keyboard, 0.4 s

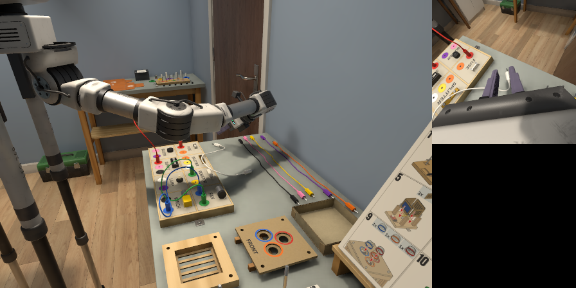R 11 407 994, -68 61 41, 53 1 85, 23. Base. Camera 1285, -1 43 90, 100 3 0

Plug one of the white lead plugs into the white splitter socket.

> f34 s1
